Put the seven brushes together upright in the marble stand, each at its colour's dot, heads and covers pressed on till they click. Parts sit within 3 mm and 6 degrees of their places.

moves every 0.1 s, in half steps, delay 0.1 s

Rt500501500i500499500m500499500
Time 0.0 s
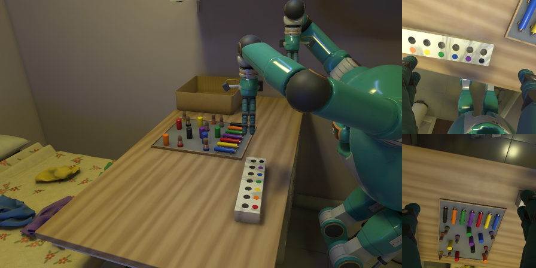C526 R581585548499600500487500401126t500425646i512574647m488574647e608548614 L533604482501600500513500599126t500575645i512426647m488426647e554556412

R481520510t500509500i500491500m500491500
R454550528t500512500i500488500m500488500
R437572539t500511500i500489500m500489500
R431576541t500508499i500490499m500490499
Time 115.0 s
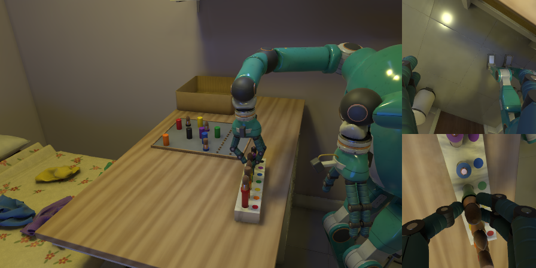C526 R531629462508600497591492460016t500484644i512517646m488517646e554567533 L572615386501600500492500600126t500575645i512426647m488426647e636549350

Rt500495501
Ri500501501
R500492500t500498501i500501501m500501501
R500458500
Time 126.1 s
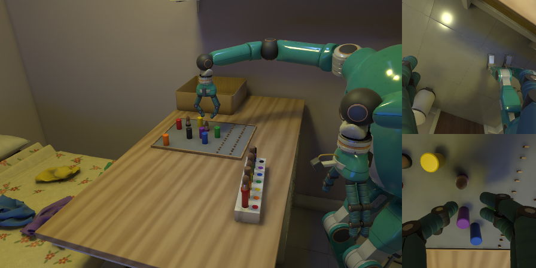C526 R499636578500600499597500476028t500477645i512522647m488522647e571570595 L572615386501600500492500600126t500575645i512426647m488426647e636549350

R498500499
hold
hold
R496514503t500501500i500499500m500499500
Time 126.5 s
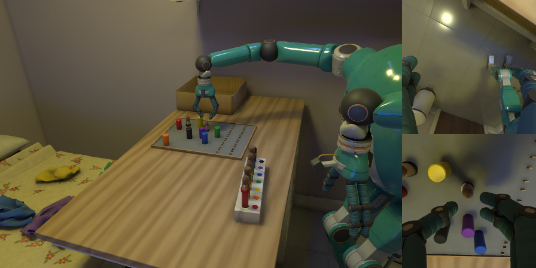C526 R498636579500600500597500476028t500477645i512522647m488522647e570571595 L572615386501600500492500600126t500575645i512426647m488426647e636549350

R495528504t500504499i500496499m500496499
R496544503t500501500i500499500m500499500
R496550503e497518494
R499546502e497512494
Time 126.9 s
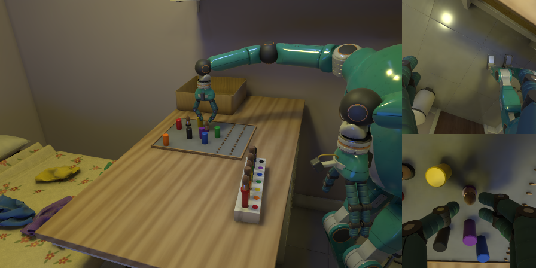C526 R498642579500600500597500476024t500479645i512520646m488520647e570573594 L572615386501600500492500600126t500575645i512426647m488426647e636549350

R500534500e499512497
R500518500
hold
hold
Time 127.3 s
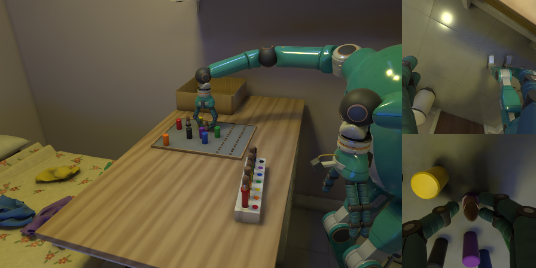C526 R498649579500600500597500476025t500478645i512520647m488520647e569576593 L572615386501600500492500600126t500575645i512426647m488426647e636550350

hold
R501502498t500504500i500496500m500495500
Rt500505500i500495500m500494500
R500502500t500505500i500495500
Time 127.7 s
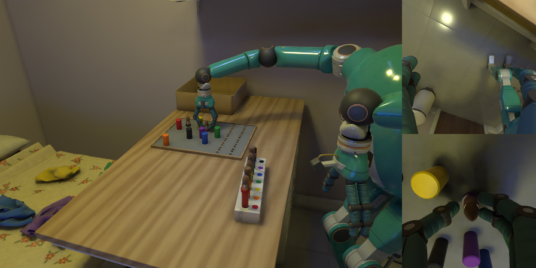C526 R497649579500600500597500476022t500480645i512519647m488519647e569576593 L572615386501600500492500600126t500575645i512426647m488426647e636550350

R500494500t500505500i500495500m500494500
R501462498t500505500i500495500m500494500
R503430490t500499500i500494500m500498500
R515428463t500513494i500490496m500489495
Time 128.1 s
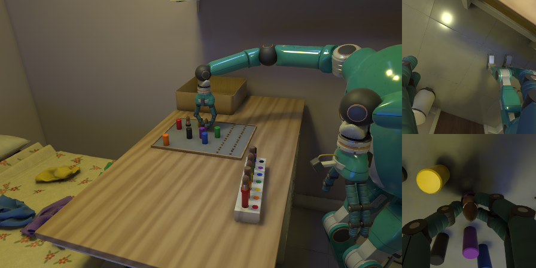C526 R497644579500600500597500476013t500484646i512515647m488514648e569575594 L572615386501600500492500600126t500575645i512426647m488426647e636550350

R526446433t500526486i500481491m500480490
R534462414499500497500t500533480i500477487m500476487
R537472404e495482493
R538478402500500496500t500532481i500475487m500474487e489482483
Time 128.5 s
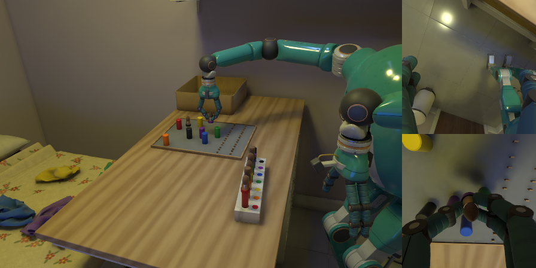C526 R504633564500600500597500476009t500486644i512513646m488512646e571569595 L572615386501600500492500600126t500575645i512426647m488426647e636550350

R540478403t500533480i500473486m500473486e486486479
R539476401499500497500e484488475
R539480401e481492472
R540478399499500497500i500473485m500473485e477492466
